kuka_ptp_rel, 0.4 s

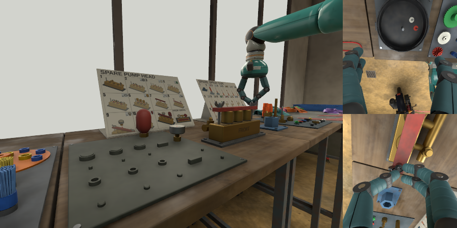R joints 85 107 -50 66 102 -97 -34, 460 -636 129, 0 0 -100, 94 35 1, 3, tips 0 -9 141, 12 13 143, -12 9 142. L joints 64 129 -29 101 -56 90 -80, 400 484 192, 0 0 -100, 0 -100 0, 126, tips 0 75 145, 12 -74 147, -12 -74 147. Torso joints 314. Base. Head -34 6. Camera 163 -52 132, 82 -56 -10, -57 -82 0

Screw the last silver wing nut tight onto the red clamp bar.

R: PTP_REL {A1 -2.13, A2 1.24, A3 1.06, A4 1.29, A5 0.92, A6 0.63, A7 46.35}
R: GRIP(9.7)
R: SET_thumb({thumb_x 0.0, thumb_y -4.3, thumb_z 2.2})
R: SET_index({index_x 0.0, index_y 1.5, index_z 2.6})
R: SET_middle({middle_x 0.0, middle_y 2.0, middle_z 1.7})
